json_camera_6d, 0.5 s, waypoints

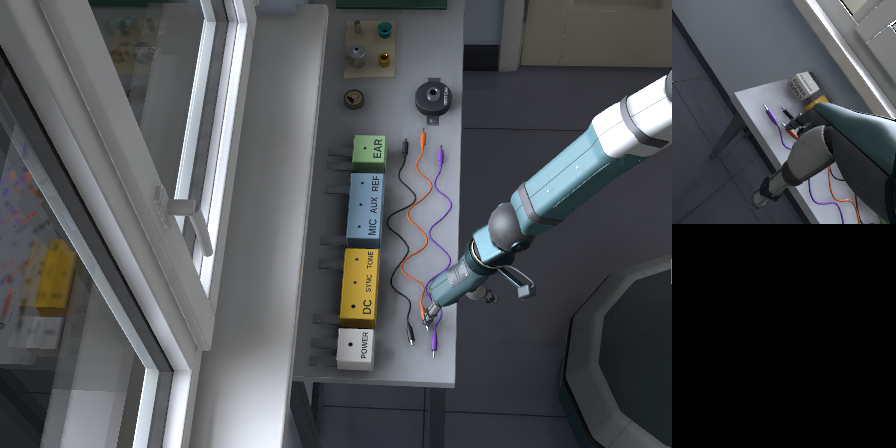R 209 144 1901, 20 45 87, -95 30 6, 72, tips 15 -12 123, 16 106 124, 6 44 74. Camera 1766, -7 -49 -87
{"arm": {"position": [0.209, 0.144, 1.901], "rotation": [0.235, 0.840, -0.489, -0.951, 0.303, 0.063], "gripper": 0.072, "thumb": [0.015, -0.012, 0.123], "index": [0.016, 0.106, 0.124], "middle": [0.006, 0.044, 0.074]}}

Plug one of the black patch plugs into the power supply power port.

{"arm": {"position": [0.208, 0.137, 1.908], "rotation": [0.218, 0.845, -0.488, -0.953, 0.292, 0.079], "gripper": 0.072, "thumb": [0.015, -0.012, 0.123], "index": [0.014, 0.106, 0.123], "middle": [0.006, 0.044, 0.074]}}
